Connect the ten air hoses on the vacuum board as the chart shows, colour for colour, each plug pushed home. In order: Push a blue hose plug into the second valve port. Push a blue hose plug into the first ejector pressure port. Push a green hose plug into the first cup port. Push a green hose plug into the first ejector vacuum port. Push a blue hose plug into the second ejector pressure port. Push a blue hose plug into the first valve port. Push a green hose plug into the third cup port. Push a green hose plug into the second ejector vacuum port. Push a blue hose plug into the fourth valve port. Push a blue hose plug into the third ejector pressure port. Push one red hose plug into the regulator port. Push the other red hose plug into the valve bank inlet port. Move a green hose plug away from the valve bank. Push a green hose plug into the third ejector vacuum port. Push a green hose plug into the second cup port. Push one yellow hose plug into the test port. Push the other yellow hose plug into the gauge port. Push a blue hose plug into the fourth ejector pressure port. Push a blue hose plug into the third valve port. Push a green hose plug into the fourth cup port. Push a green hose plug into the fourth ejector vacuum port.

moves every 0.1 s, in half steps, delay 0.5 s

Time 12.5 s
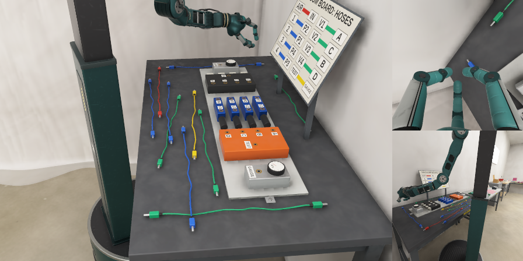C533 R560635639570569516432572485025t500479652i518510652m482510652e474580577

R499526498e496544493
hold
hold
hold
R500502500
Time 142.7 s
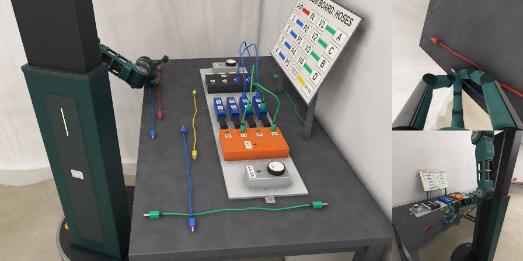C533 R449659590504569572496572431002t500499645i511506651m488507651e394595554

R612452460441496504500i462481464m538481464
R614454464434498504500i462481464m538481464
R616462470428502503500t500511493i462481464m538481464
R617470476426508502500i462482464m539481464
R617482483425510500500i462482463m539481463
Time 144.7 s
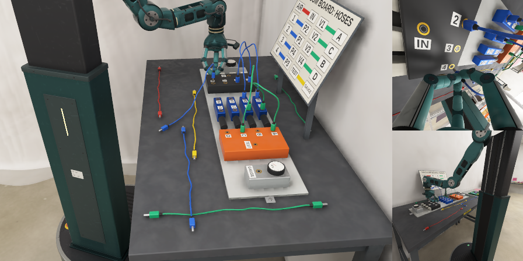C533 R515642571494581441486441421001t500499646i511506651m488507651e455586565

R499508503497494495500i461484462m539483462
R498512501t500504498i461484464m539483463
R500514500i461484464m539484464
R499516498t500503499i461484464m539484464
R501514497i461484463m539484463
R498518497t500502499i461484463m540483462
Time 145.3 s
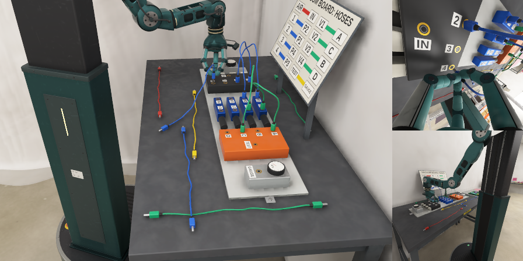C533 R515643570496580440486440421002t500499646i511506651m488507651e455586564

R499522494i460484462m540484462
R499522494t500502500i460484462m539484463
R499524494i459484460m540483461
R499526494t500517487i465480468m535480468
R499520494
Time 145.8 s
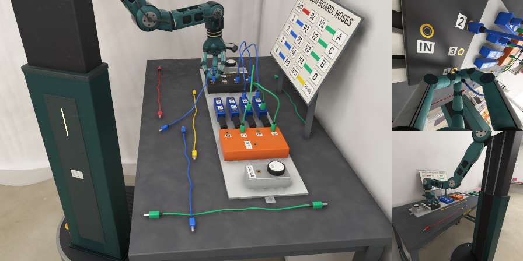C533 R515646571497580440486440421002t500499646i511506651m488507651e454586564

R499520494
hold
hold
R500506496t500511492i472484478m529483478
R500498500500500500500t500504497i489494494m511494494
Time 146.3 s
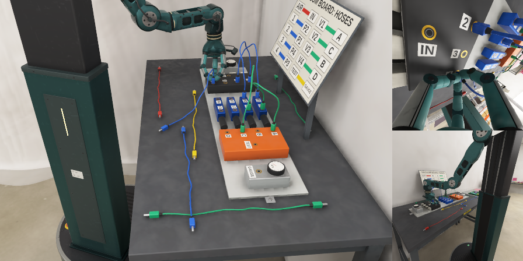C533 R515648570498580440486440421001t500499645i511506650m488507650e454586565

R500496500t500499500i500500501m499500500
R500496500i499500500
R500492500t500498500i500500499
R498486501t500498500i501500499m500500499
R500480504t500496501i503501499m498501499
R501474509500498500500t500498501i501501499m499500499
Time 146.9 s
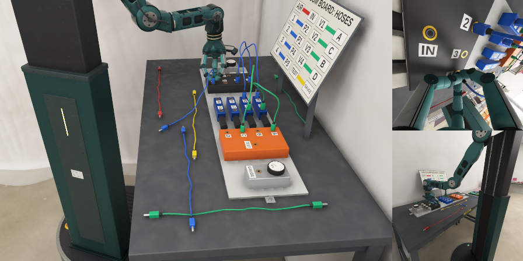C533 R515648571498580440486440421003t500501644i511506651m487507651e454586565

R498460515497492499500t500493503i503501500m498501500
R489446521493484497500t500489505i503502501m499501501
R470442519485466495500t500487506m498501502
R449444506475448494500t500489505i502501502
R450446465466440495500t500493503i502501501m499501501
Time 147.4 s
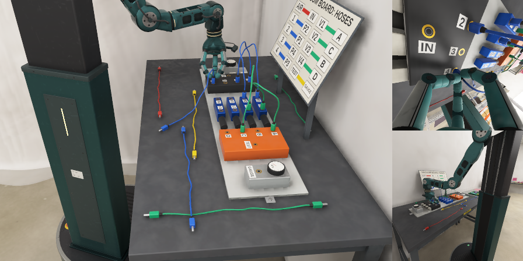C533 R515645571498580440486440421007t500497645i514508651m485509651e453586565

R463448422459438495500t500496501
R478450393456440497500
R488454380453444501500t500498500
R493454377450446503500
R495452380448448504500
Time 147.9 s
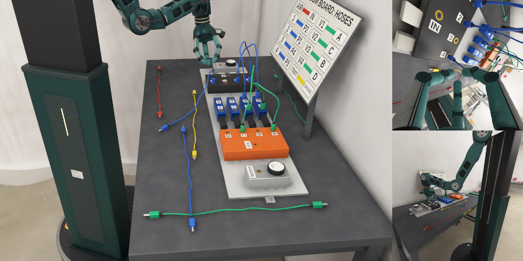C533 R508631574521571433506431428022t500483651i517510652m483510652e445590566

R493452391452452506500
R493456405456460509500
R495464428464470506500
R496474448474480504500
R499486472485488502500
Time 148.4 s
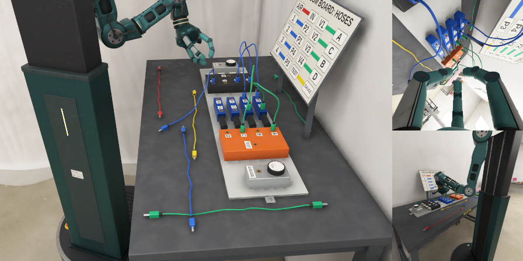C533 R505617545559543432534410472025t500479652i518510652m482510652e424597552

hold
R500500500
hold
B501500500
B510500500
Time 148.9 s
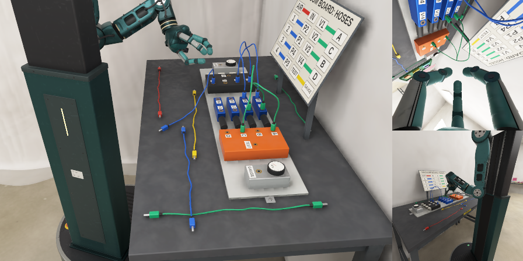C533 R504607526576528441541410511025t500479652i518510652m482510652e409598545

B524500499
B535500499
B535500499
B525500499
hold
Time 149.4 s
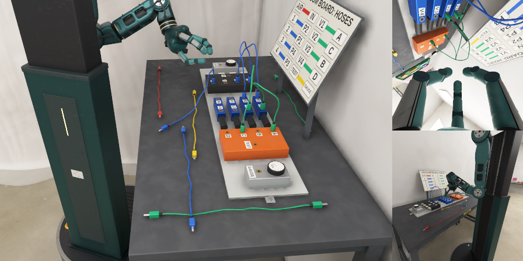C533 R504606526577526441541410513025t500479652i518510652m482510652e408597545

hold
hold
hold
hold
hold
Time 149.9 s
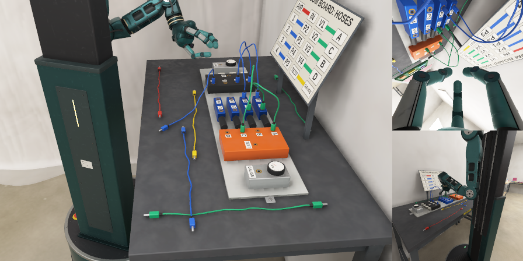C533 R510607542576526441541410513025t500479652i518510652m482510652e412597559

hold
hold
hold
hold
R497492495495498510500
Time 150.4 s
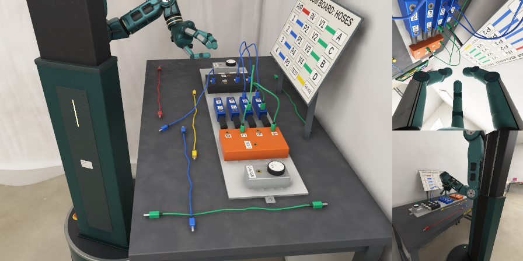C533 R509607539576526441541410513025t500479652i518510652m482510652e412597559

R494488487489494521500
R483508473486490535500
R470536460484486546500
R459560450482482558500
R454572449480480567500
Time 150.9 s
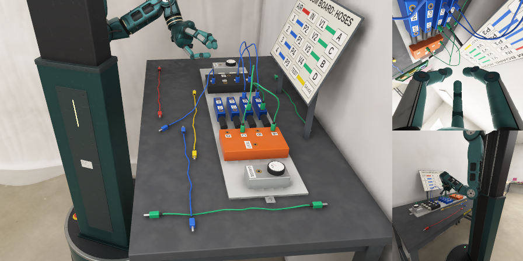C533 R509606539576527441542410513025t500479652i518510652m482510652e412597559

R454574453480480569500
R458568456481480571500
R460560455483480570500
R459556453483478570500
R454554453483476570500
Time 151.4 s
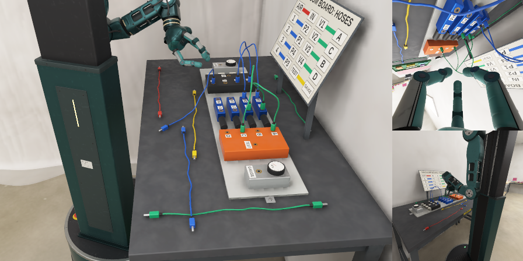C533 R502615529568548445570436532025t500479652i518510652m482510652e413598560

R453552456484476569500
R458552463485480571500
R465556470488482571500
R477554479491488572500
R490550488493496571500
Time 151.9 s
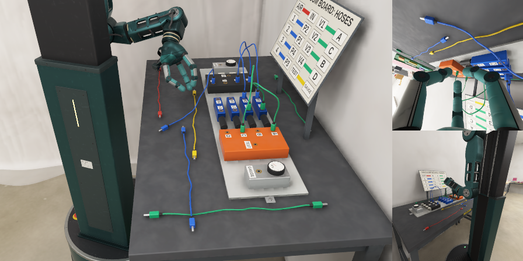C533 R489633517539575446584495554025t500479652i518510652m482510652e416598561

R500534496493502564500
R503520501494506554500
R499510503496506538500
R497506502499504524500
R494504499500502514500
